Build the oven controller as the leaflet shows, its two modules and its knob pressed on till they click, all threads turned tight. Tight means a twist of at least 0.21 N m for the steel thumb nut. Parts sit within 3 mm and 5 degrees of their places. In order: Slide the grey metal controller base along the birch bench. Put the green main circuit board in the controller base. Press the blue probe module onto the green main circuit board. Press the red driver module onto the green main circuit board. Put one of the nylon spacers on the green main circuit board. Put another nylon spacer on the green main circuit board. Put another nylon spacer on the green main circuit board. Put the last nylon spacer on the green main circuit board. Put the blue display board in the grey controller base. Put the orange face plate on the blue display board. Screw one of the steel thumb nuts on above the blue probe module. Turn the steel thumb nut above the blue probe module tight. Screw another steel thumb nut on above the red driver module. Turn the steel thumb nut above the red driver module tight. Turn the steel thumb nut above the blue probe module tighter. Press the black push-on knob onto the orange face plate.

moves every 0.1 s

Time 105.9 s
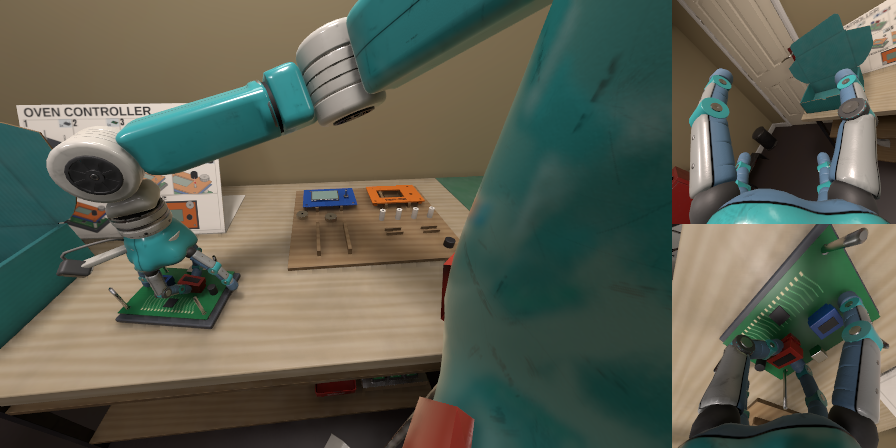C536 R439575313504600503507496600013t500490619i575500622m500516622r425500622e502503335 L387492184439507579577483561126t500573623i573500623m500427623r427500623e461472085 E445536

R500497500
Rm500456456
hold
hold
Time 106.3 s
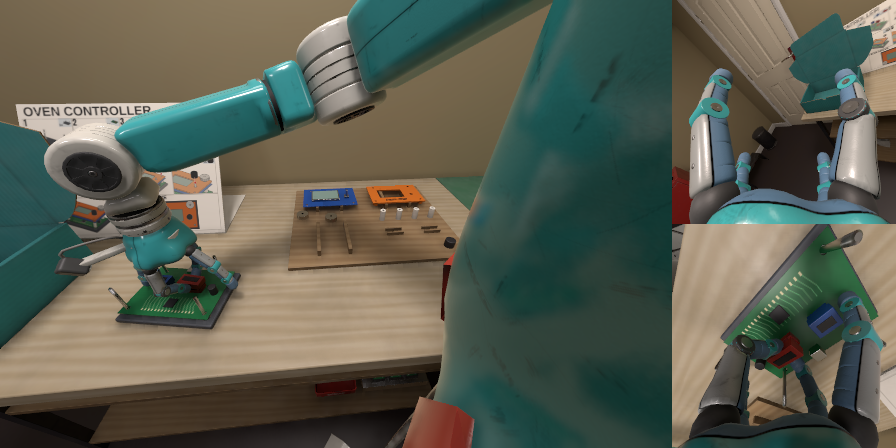C536 R439575313504600503507497600013t500490620i575500622m500516622r425500622e502503335 L387492184439507579577483561126t500573623i573500623m500427623r427500623e461472085 E445536

R500498500
R500497500
R500496500
R501494500e499495503
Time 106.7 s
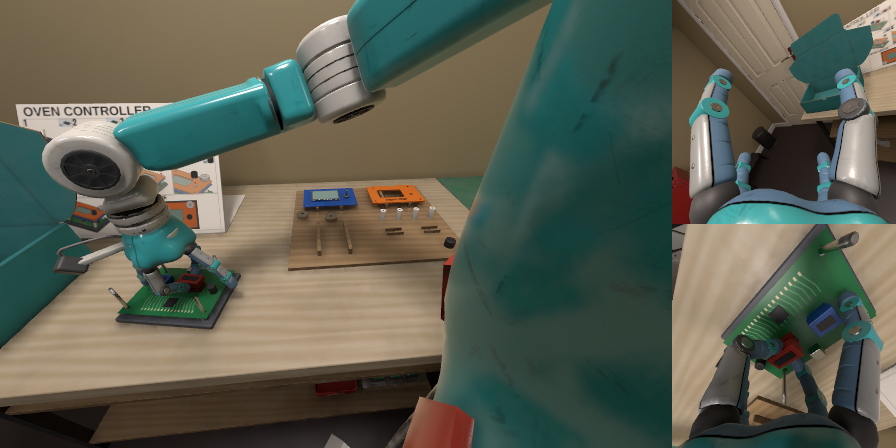C536 R439574313504600503507497600013t500490620i575500622m500516622r425500622e502502335 L387492184439507579577483561126t500573623i573500623m500427623r427500623e461472085 E445536

R501492500
R500492500
R500495500
hold
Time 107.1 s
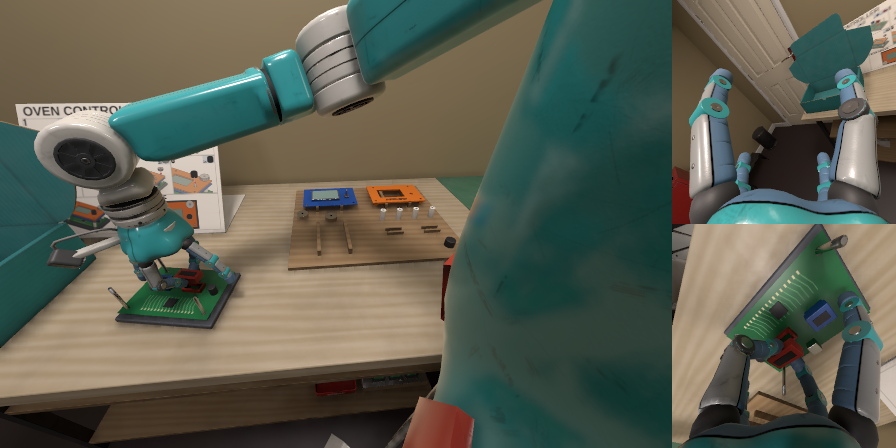C536 R439572313504600503507497600013t500490620i575500622m500516622r425500622e502500336 L387492184439507579577483561126t500573623i573500623m500427623r427500623e461472085 E445536

hold
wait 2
R500500499501500498500
R500502498502500496500
R499502498503500495500
